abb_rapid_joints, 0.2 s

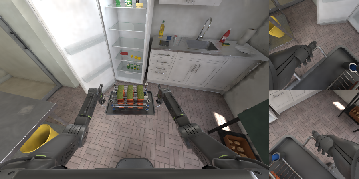R joints 30 12 -20 64 19 -72 103, 609 -176 77, 23 63 -74, 17 -78 -61, 0, tips 53 81 67, 19 67 86, 4 60 87, -11 57 83, -26 55 73. L joints 29 13 -8 60 18 -72 89, 611 247 76, 22 -63 -74, -18 -77 61, 0, tips 54 -81 67, 19 -67 86, 4 -59 86, -11 -57 83, -26 -56 74. Torso joints 929. Base. Head 0 49. Camera 142 2 755, 65 0 -76, 0 -100 0
T_ROB_R: MoveAbsJ [29.9,12.1,-20.4,63.5,18.6,-71.9,102.9], vmax, fine, tool0;
T_ROB_R: g_MoveTo 0.0;
T_ROB_R: Set_thumb [52.9,80.7,66.7];
T_ROB_R: Set_index [19.1,66.6,85.9];
T_ROB_R: Set_middle [4.1,59.8,87.1];
T_ROB_R: Set_ring [-10.8,56.8,82.6];
T_ROB_R: Set_little [-26.5,55.5,73.4];
T_ROB_L: MoveAbsJ [29.5,13.0,-7.8,60.2,17.5,-71.8,89.4], vmax, fine, tool0;
T_ROB_L: g_MoveTo 0.0;
T_ROB_L: Set_thumb [53.6,-80.9,66.8];
T_ROB_L: Set_index [19.0,-67.1,86.2];
T_ROB_L: Set_middle [4.2,-59.4,86.4];
T_ROB_L: Set_ring [-11.1,-57.2,83.0];
T_ROB_L: Set_little [-26.5,-55.6,73.8];
Set_torso [928.8];
Set_base [0.0,0.0,0.0];
Set_head [0.0,48.7];

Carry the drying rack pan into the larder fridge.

T_ROB_R: MoveAbsJ [29.4,12.4,-20.8,65.4,17.6,-73.4,103.7], vmax, fine, tool0;
T_ROB_R: Set_thumb [52.2,80.9,66.5];
T_ROB_R: Set_index [19.6,62.4,84.0];
T_ROB_R: Set_middle [4.1,59.7,87.0];
T_ROB_R: Set_ring [-10.6,57.0,83.0];
T_ROB_R: Set_little [-26.0,53.7,72.6];
T_ROB_L: MoveAbsJ [28.8,13.2,-8.2,62.3,16.5,-73.2,90.4], vmax, fine, tool0;
T_ROB_L: Set_thumb [53.1,-80.9,66.7];
T_ROB_L: Set_index [19.7,-63.5,84.2];
T_ROB_L: Set_middle [4.1,-59.0,86.7];
T_ROB_L: Set_ring [-11.1,-57.1,82.9];
T_ROB_L: Set_little [-26.1,-54.3,73.4];
Set_torso [929.9];
Set_base [33.1,7.7,-0.3];
